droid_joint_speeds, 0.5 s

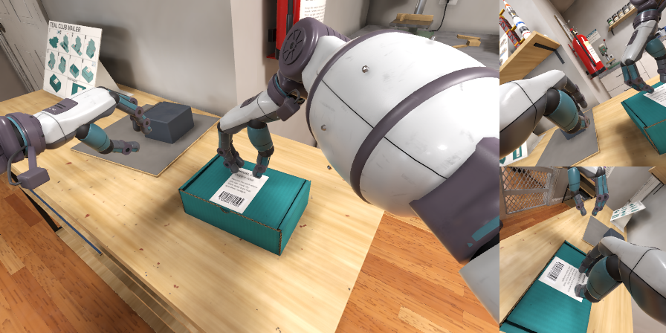R joints 67 46 -55 100 89 -70 -49, 647 -145 107, 0 -1 -100, 1 100 -1, 30, tips 22 33 153, 30 83 155, 6 83 155. L joints 48 43 -68 137 149 83 -104, 570 66 169, 62 0 -78, -78 0 -62, 20, tips 21 -38 153, 30 -78 154, 6 -78 154. Torso joints 501. Base. Camera 280 -361 441, 68 39 -62, 47 -88 -3

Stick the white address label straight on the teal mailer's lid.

[-0.04, -0.02, -0.01, -0.05, -0.02, 0.03, -0.06, 0.75, -0.002, 0.000, 0.000, 0.000, 0.000, 0.000, 0.000, 0.000, 0.000, 0.00, 0.00, 0.00, -0.01, 0.01, 0.00, 0.00, 0.83, 0.000, 0.000, 0.000, 0.000, 0.000, 0.000, 0.000, 0.000, 0.000, 0.000, 0.000, 0.000, 0.000]
